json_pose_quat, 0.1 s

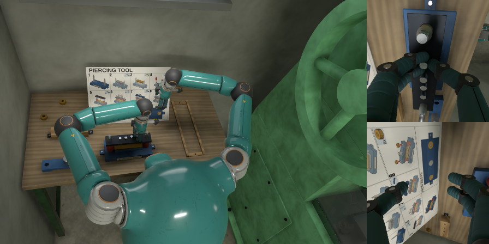R 526 -135 202, 33 7 -94, -94 16 -31, 60, tips 0 -39 145, 12 38 147, -12 38 146. L 391 7 121, 7 4 -100, -98 16 -7, 0, tips 0 8 145, 12 -7 146, -12 -12 147. Base. Camera -326 287 1216, 52 -37 -77, -38 -91 18
{"right": {"position": [0.526, -0.135, 0.202], "rotation": [0.148, -0.642, 0.748, -0.083], "gripper": 0.060, "thumb": [0.000, -0.039, 0.145], "index": [0.012, 0.038, 0.147], "middle": [-0.012, 0.038, 0.146]}, "left": {"position": [0.391, 0.007, 0.121], "rotation": [0.040, -0.647, 0.762, -0.009], "gripper": 0.000, "thumb": [0.000, 0.008, 0.145], "index": [0.012, -0.007, 0.146], "middle": [-0.012, -0.012, 0.147]}, "base": [0.000, 0.000, 0.000]}

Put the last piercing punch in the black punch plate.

{"right": {"position": [0.527, -0.135, 0.203], "gripper": 0.061, "thumb": [0.000, -0.040, 0.145], "index": [0.012, 0.039, 0.147], "middle": [-0.012, 0.039, 0.146]}, "left": {"position": [0.392, 0.007, 0.120], "rotation": [0.041, -0.646, 0.762, -0.009], "gripper": 0.022, "thumb": [0.000, 0.021, 0.146], "index": [0.012, -0.020, 0.147], "middle": [-0.012, -0.020, 0.147]}}
